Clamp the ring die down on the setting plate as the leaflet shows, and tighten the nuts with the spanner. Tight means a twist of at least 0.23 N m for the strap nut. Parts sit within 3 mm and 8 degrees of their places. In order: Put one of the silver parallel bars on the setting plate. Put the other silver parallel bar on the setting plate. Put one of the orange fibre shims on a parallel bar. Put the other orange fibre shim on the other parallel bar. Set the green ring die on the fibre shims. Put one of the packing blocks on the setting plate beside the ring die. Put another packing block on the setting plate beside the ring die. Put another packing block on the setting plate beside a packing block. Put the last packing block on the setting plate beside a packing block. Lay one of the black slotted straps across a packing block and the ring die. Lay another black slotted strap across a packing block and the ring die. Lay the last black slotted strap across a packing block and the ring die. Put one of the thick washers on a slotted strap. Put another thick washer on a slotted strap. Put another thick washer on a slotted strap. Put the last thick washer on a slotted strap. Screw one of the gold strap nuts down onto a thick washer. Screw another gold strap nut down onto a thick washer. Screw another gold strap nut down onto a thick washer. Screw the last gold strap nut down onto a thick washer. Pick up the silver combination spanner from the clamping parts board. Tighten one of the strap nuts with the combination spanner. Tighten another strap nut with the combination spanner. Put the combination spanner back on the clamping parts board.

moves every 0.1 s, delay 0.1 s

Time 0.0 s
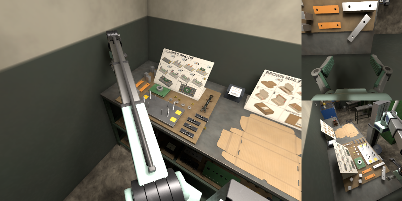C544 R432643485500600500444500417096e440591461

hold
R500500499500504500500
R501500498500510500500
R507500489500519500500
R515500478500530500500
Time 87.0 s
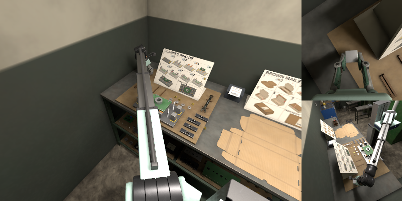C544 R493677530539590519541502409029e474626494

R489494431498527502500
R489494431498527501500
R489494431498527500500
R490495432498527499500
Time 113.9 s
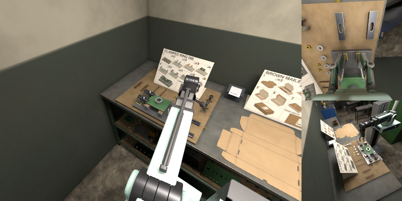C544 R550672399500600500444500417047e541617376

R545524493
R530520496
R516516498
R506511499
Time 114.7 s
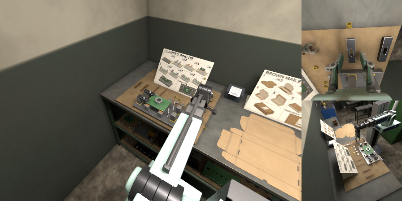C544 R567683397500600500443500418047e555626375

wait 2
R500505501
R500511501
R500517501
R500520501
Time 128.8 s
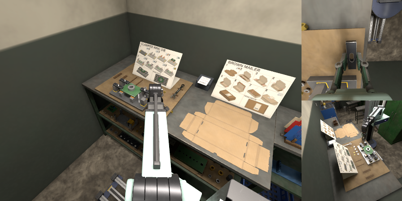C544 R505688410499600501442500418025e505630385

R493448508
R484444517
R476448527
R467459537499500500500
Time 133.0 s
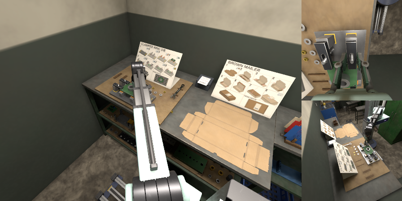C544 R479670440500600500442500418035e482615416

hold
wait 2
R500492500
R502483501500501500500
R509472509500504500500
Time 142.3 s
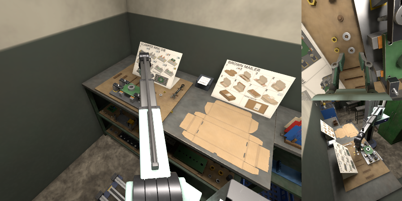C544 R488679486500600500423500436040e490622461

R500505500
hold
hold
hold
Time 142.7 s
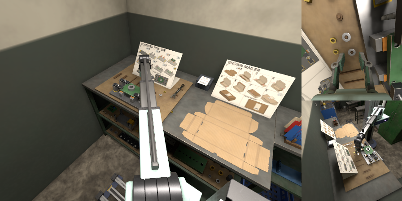C544 R488682486500600500423500436040e490625461

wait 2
R500508500
R500515500
R500518500
R500516500
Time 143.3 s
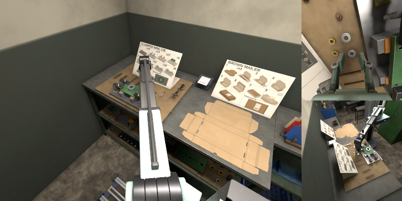C544 R488685486500600500423500436040e490626461

R500510500
hold
hold
R500501500500500501475
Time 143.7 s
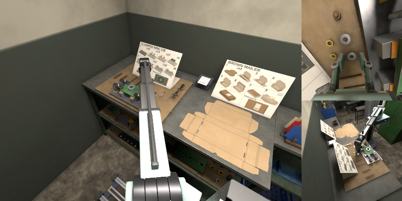C544 R488688486500600500423500436040e490630461

hold
hold
hold
hold
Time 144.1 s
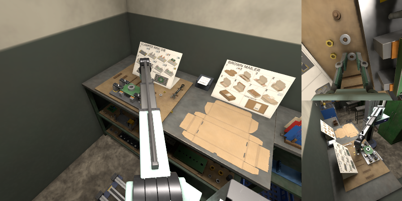C544 R488688486499600500423500436023e490630461

hold
hold
R500500500500500499490
hold
hold
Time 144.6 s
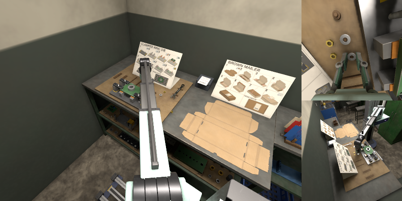C544 R488688486500600500423500436023e490630461

hold
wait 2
R500491500
R499480500
R493464500
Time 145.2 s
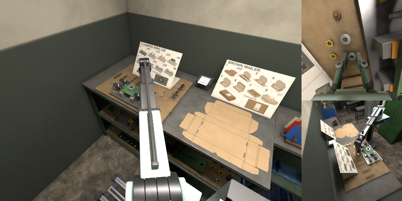C544 R488688486500600500423500436023e490630461

R485453500
R471451499
R458456499
R447466498
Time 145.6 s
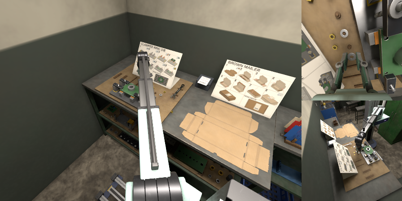C544 R484674486500600500423500436023e486618461

R441474498
R438481498
R438485498
R445490498
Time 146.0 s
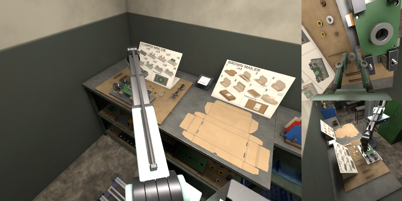C544 R465664486501600500423501436023e469609461

R454495498
R470502499
R484506499
R494507500500500501500
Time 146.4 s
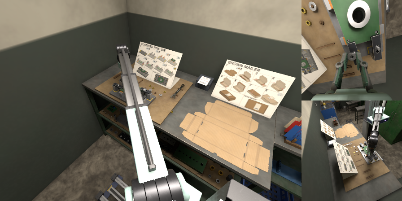C544 R449662486501600500423501436023e455607461

hold
hold
hold
hold
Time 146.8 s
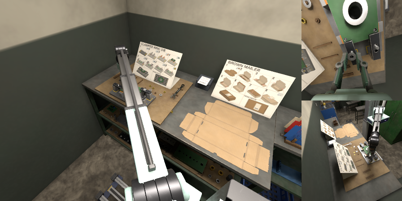C544 R448664486500600500423500436023e454609461

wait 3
R500501500
R500502499
R500504499
R500506500
R500507500
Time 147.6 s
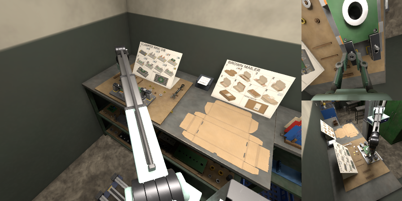C544 R448664485500600500423500436023e454609461

R500507500
R500507500
R500506500
hold
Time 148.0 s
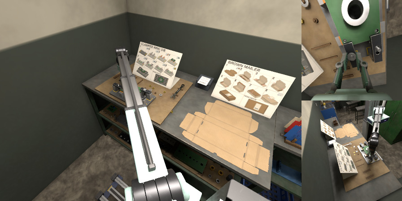C544 R448667485500600500423500436023e454611461

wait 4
R500501500
hold
hold
R500501501500500500513
hold
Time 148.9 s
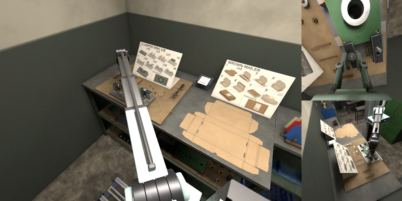C544 R448667485500600500423500436023e454612461

hold
hold
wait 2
R503493499500502500504
R510487498500505500500
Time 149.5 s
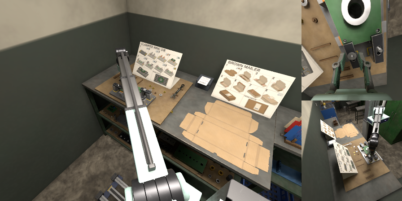C544 R448668486500600500423500436036e454612461

R530487496500509500500
R550492494500512500500
R564498492500514500500
R569502491500515500500
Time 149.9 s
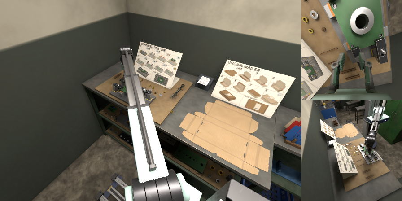C544 R458664484500600500417500445040e461609460

R570505491500515500500
R571509492499515499500
R569517492499516499500
R563525492500517499500
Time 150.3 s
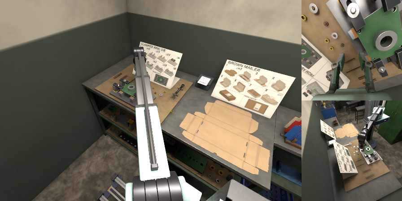C544 R482666481500600500408500460040e482610457

R549533494500518500500
R533537496500517500500
R518533498500512499500
R508525499500507499500
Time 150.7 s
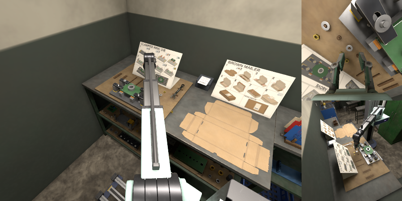C544 R497677479500600500402499479040e497619454

R503514499
hold
hold
hold
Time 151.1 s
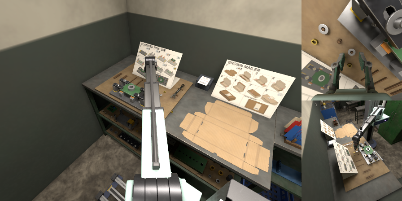C544 R499682479500600500401500483040e499624454

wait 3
R500508500500501500500
R500515501
R500519501
R500517501
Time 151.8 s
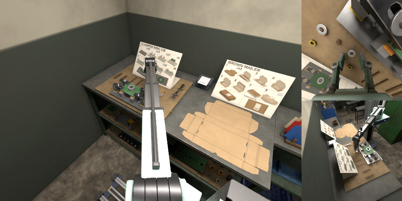C544 R499684479500600500401500484040e499626454

R500511500
hold
hold
R500500500500500501475
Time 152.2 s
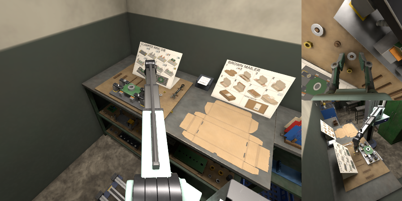C544 R499688479500600500401500484040e499630454

hold
hold
hold
hold
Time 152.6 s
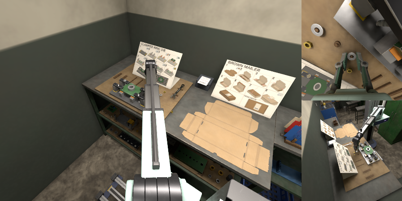C544 R499688479500600500401499484025e499630454

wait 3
R500490500500499500500
R499477499500498500500
R497459494500493500500
R493446487500487500500
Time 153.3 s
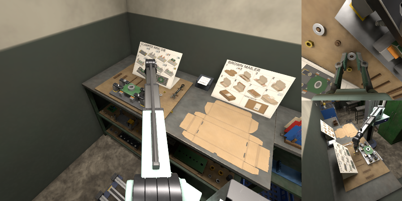C544 R499685479499600500401499483025e499628454

R486443475500483500500
R480447463500481500500
R473459452500482500500
R469471445500483500500
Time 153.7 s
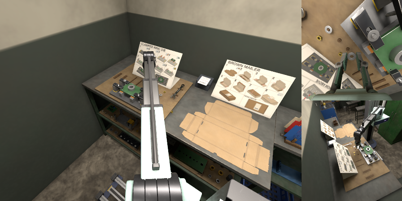C544 R495668472500600500406500467025e496612447

R466481440500485500500
R467488440500486500500
R470498445500485500500
R475506455499485500500
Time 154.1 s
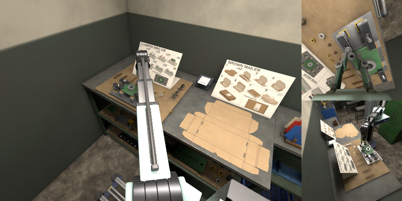C544 R484659453500600501413500450025e486605428

R484512471499488500500
R491514485499492500500
R497511495
hold
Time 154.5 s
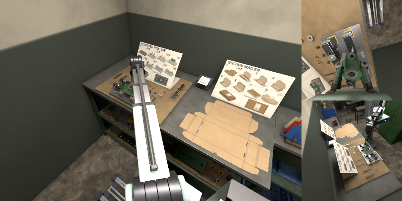C544 R477662442500600500422500438025e481608417

hold
hold
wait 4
R501501499501499500500
R501502499
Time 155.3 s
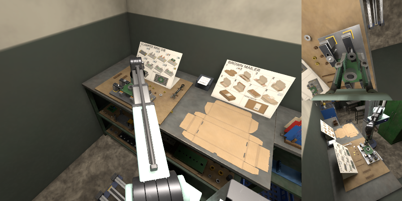C544 R477664441500600500422500437025e481609417

R501504499
R500506500
R500507501
R500507500
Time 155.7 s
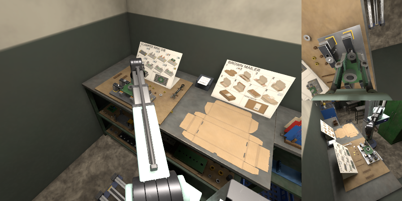C544 R477665441500600500423500436025e481610416

R500507500
R500506500
hold
hold
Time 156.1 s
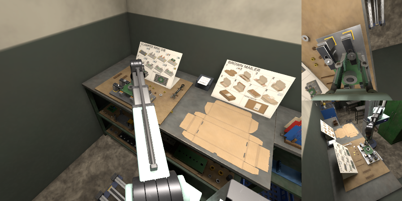C544 R477667441500600501423500436025e481612416

hold
R500500500500500500511
hold
hold
hold
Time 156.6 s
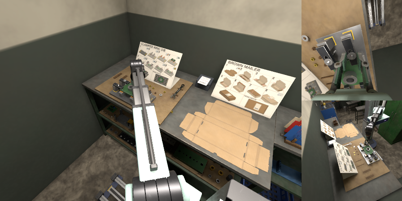C544 R477667441500600501423500436035e481613416

hold
hold
R503493502500500500504
R509486505
R526484514
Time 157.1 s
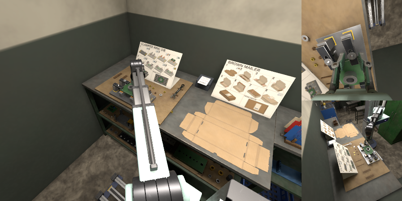C544 R477667441500600501423500436040e481612416

R544488524
R556493531
R562497534499500500500
R563501534
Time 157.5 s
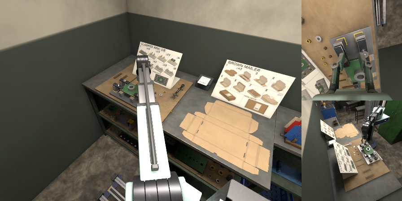C544 R489663448500600501423500436040e491608423

R562508534
R557521531
R550533527
R536542519
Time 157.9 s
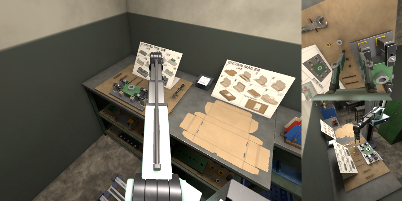C544 R510665459500600499423499436040e509610434

R523543512
R510536505
R504525502
R501514500
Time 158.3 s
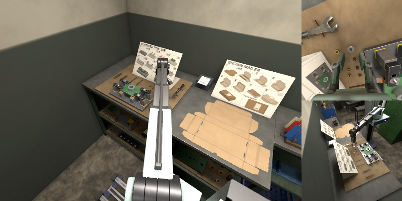C544 R519678464500600499423499436040e517622439

R501506500
hold
hold
hold
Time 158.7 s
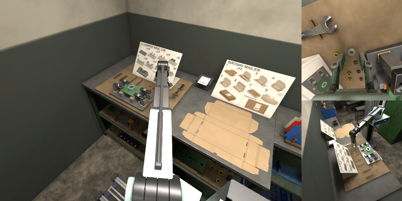C544 R520682464500600500423500436040e517625439

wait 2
R500507500
R500514500
R500518500
R500516500
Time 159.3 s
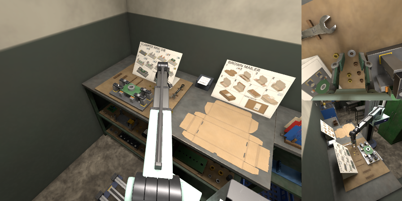C544 R520685464500600500423500436040e517627439

R500510500
hold
hold
R500501500500500500475
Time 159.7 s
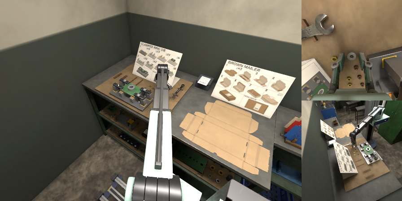C544 R520688464500600500423500436040e517630439

hold
R500500500
hold
hold
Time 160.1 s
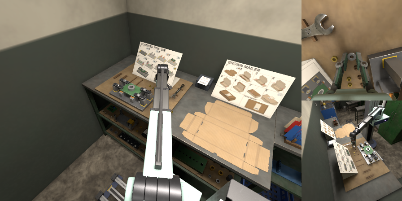C544 R520688464500600500423500436023e517630439

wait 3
R499491500
R495481502
R480471507
R462467513
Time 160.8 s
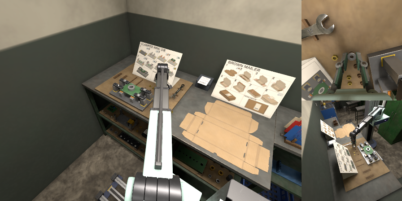C544 R519686464500600500423500436023e517628439

R448468518
R442470520
R440472521
R438473520
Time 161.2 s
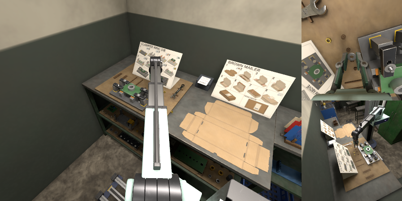C544 R505675469500600500423500436023e504619444

R437474517
R435476514
R433480508
R432483503
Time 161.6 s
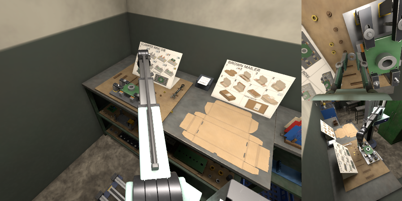C544 R484666475500600500423500436023e486611451

R431488497
R431491492
R432494488
R434496485
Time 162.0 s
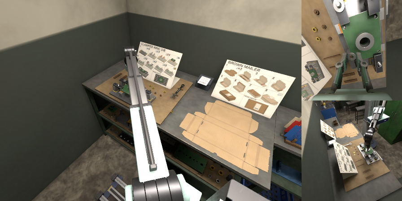C544 R461662476500600500423500436023e466607451

R441499486
R450502488
R466506492
R481509495
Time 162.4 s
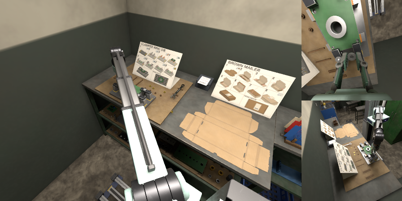C544 R441661471501600500423500436023e448606448

R493508498
hold
hold
hold
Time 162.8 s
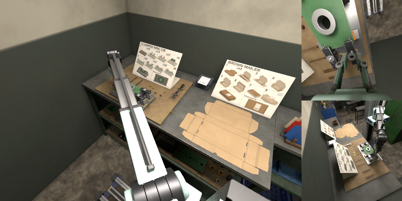C544 R436663470500600500423500436023e444608447

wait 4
R501501499
R501502499
R501504499
R500505500
R500506500
